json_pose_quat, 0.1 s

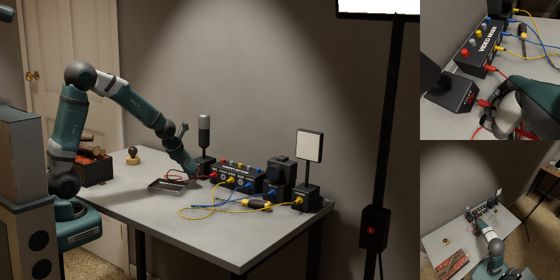R 542 -79 33, 50 50 -71, 6 -83 -55, 2, tips 19 34 106, 18 57 108, 6 46 63. Camera -636 -1294 669, 70 66 -28, 69 -73 1
{"arm": {"position": [0.542, -0.079, 0.033], "rotation": [0.285, -0.923, 0.048, -0.255], "gripper": 0.002, "thumb": [0.019, 0.034, 0.106], "index": [0.018, 0.057, 0.108], "middle": [0.006, 0.046, 0.063]}}

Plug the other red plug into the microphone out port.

{"arm": {"position": [0.548, -0.079, 0.033], "rotation": [0.285, -0.923, 0.048, -0.256], "gripper": 0.000, "thumb": [0.020, 0.049, 0.098], "index": [0.021, 0.043, 0.099], "middle": [0.006, 0.046, 0.062]}}
